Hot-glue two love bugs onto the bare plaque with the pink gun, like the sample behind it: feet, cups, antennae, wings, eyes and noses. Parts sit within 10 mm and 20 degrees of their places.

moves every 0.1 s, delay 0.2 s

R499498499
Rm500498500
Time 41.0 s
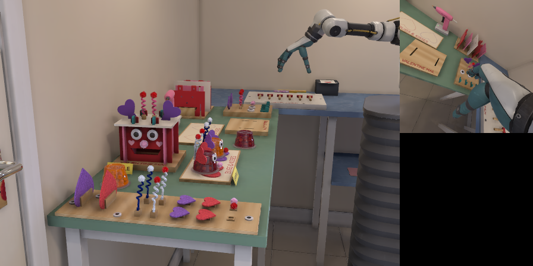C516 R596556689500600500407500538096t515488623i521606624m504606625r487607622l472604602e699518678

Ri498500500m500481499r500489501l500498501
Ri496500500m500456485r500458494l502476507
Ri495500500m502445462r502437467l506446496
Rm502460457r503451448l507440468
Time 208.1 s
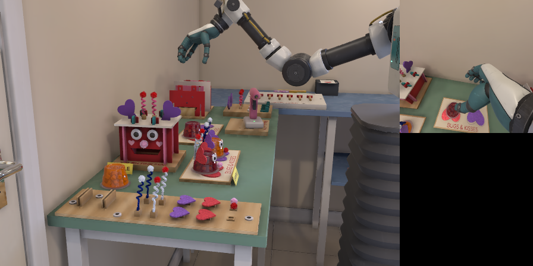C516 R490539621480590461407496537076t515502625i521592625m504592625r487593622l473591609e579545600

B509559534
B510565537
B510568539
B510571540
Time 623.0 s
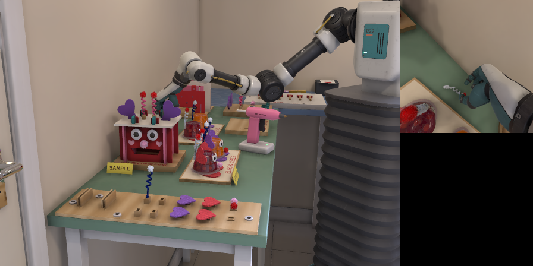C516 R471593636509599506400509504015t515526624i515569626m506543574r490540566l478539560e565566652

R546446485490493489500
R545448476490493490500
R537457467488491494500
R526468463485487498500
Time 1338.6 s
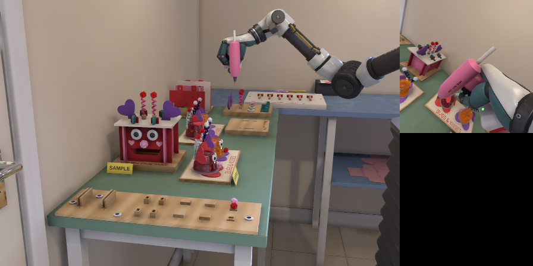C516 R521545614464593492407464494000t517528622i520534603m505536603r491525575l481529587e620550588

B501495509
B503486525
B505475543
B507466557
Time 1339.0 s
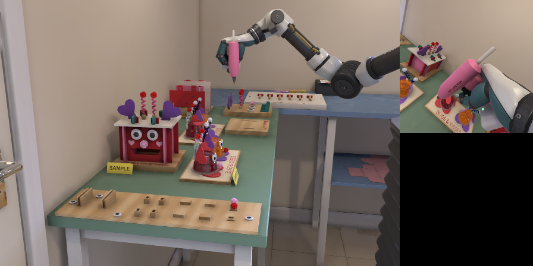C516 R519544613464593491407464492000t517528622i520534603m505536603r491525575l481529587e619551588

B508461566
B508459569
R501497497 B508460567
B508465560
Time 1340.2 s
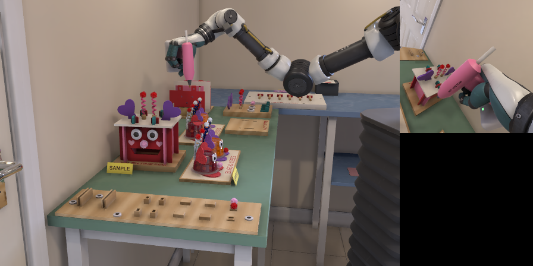C516 R481544589469593481415464462000t517528622i520534603m505536603r491525575l481529587e582551598

hold
hold
hold
hold
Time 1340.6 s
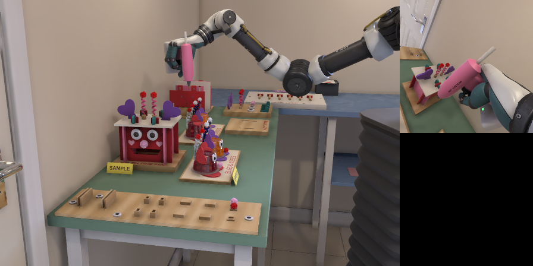C516 R480545590470593480415464462000t517528622i520534603m505536603r491525575l481529587e582551598

hold
R490504499507498502500
R478512499514495504500
R467523494522492502500
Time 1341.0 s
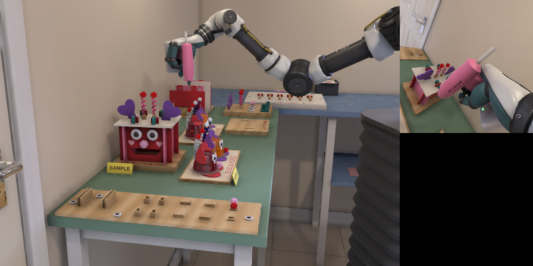C516 R480545590469593481415464462000t517528622i520534603m505536603r491525575l481529587e582551598

R465531490526490497500
R475538490527491488500
R490543497527492481500
R503548509530492481500
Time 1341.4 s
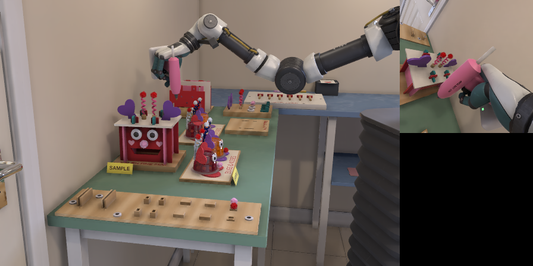C516 R468555589471596503420477445000t517528622i520534603m505536603r491525575l481529587e572547585

R509550519533489485500
R512548524534487491500
R513542524532487494500
R513531520526490497500
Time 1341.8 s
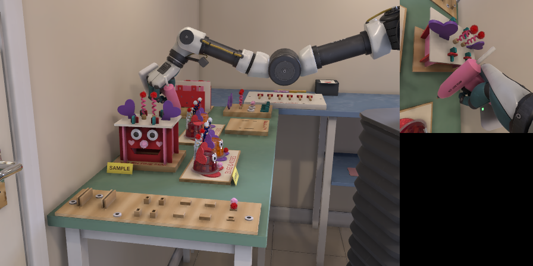C516 R468574594489592537426518435000t517528622i520534603m505536603r491525575l481529587e564539572

R511519514518494498500
R508507507510498499500
R505501502
hold
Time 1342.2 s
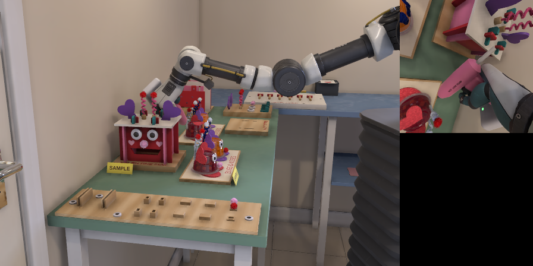C516 R472586603487577563436542436000t517528622i520534603m505536603r491525575l481529587e567547569

hold
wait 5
R502497500t501505498i499498495m500498494
Rt501509496l502501498
Rt501509496i500498495m500499495
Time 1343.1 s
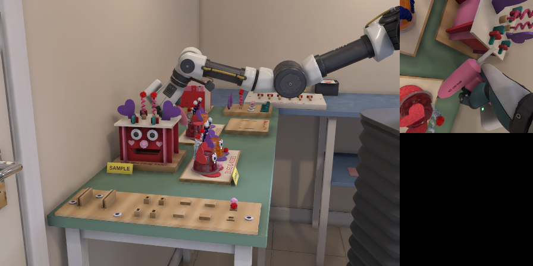C516 R473586603488576563435542436000t517529622i520533601m505536601r491525575l481529587e568547569

Rt500505497i500499496m501499496
Rm501498494
Rt500502499m502498492l502501499
hold
Rm499499500
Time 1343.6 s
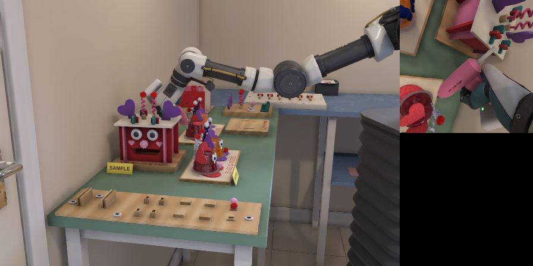C516 R473586603488576563435542436000t518534618i519533597m506535597r491525575l481530585e568547569

Ri500498498m498498501l502501499
Ri500498497m498497501
Ri500497496l502501498
Ri500496494m500497497
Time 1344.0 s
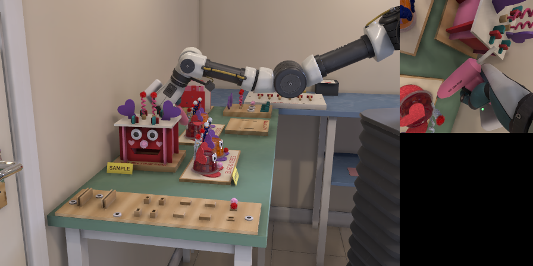C516 R473586603488576563435542436000t518534618i519532597m505535597r491525575l481530584e568547569

Ri500496493m501499495
R503500500499499501500
R505505503499499500500
R507508505499498500500i500500501m501502500l502501499
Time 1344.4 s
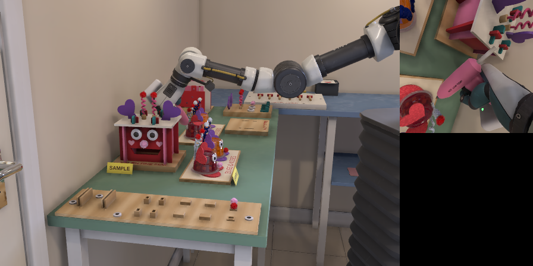C516 R473586603488576563435542436000t518533618i520531595m505533596r491525575l480531583e568547569

R507508506499498499500
R507505505i499500502m501502501l502501498
R506502504i499499500m500500499
R504499502i499498498m500499498l501501499
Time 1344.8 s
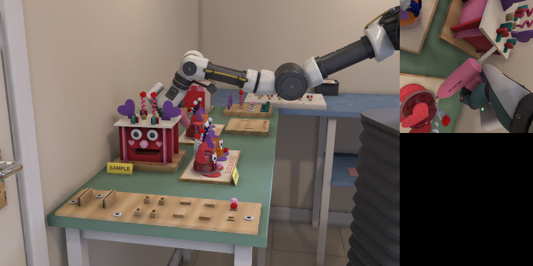C516 R474589605486577562437541434000t518533618i520532596m506535597r491525575l480531582e569550571

Ri500498496m499497497l501501499
hold
Ri501499497m500498498
Ri501499496m500497498l501501499
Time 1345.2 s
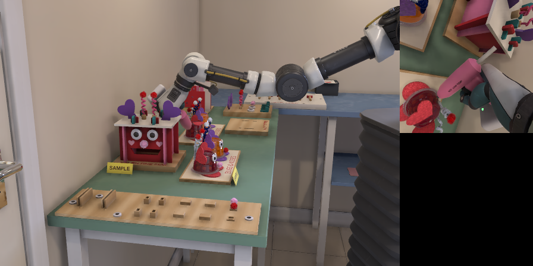C516 R475591606487578562437542434000t518533619i519532596m506535596r491525575l480532581e570551572

Ri501498494m500496491l501501498
Ri499497493m500493487
Rl501501499
Ri499498496m500495491l501501499
Rt500503499l501502498
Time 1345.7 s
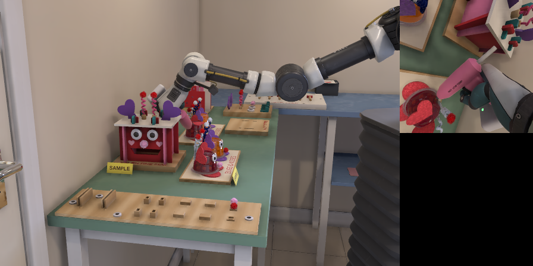C516 R475591606487578562437542434000t518533618i520531593m505533593r491525574l479532579e570550572

hold
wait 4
Ri500499494m500496490
hold
Rm500496490
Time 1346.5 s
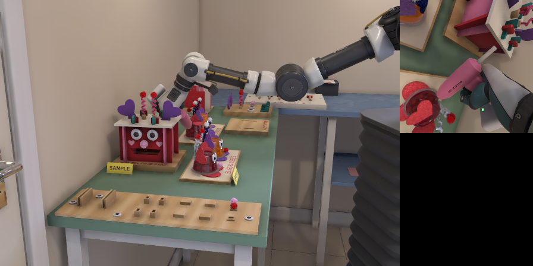C516 R475591606487578562437542434000t517534618i519531592m505533593r491525574l479533578e570550572

hold
Rm500497493
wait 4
R500497500
R498497503
R498495503
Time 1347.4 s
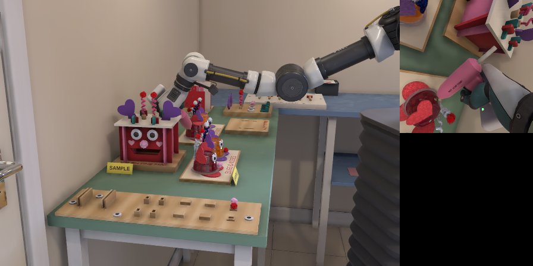C516 R475591606487578562437542434000t517535618i519532590m505532590r491525574l479534578e570550572

R501492501
R503489498
R504488498
R503490499
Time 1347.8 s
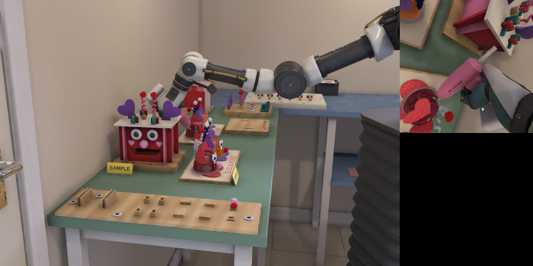C516 R474590608487578562437542434000t517535618i519532590m505532590r491525574l479534578e569548572

hold
hold
hold
hold
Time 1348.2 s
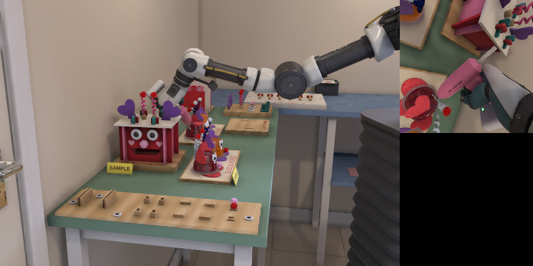C516 R475587607486578562437541434000t517535618i519532590m505532590r491525574l479534578e569549573

Ri500501506m500502508
Rm500505510
Ri500502506m500508511
Ri501501505m500508510
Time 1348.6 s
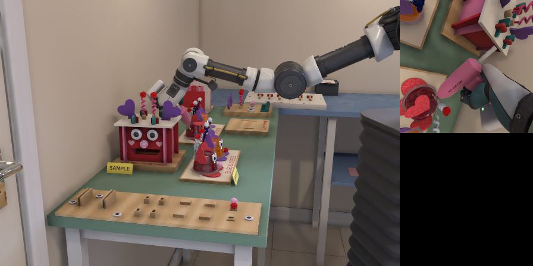C516 R475587607487578562437542434000t518535618i519533596m505534598r491525575l479534578e569549573

Ri501501505m500501506
Ri500500504m500496499
Ri500501504
hold
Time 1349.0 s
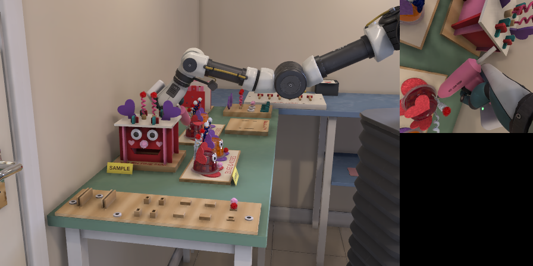C516 R475587607487578562437542434000t518534618i520533599m505539606r491525575l479534578e569549573

Ri500501503m500498498
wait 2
R502494491
R504488482500498500500
R511471469499490498500
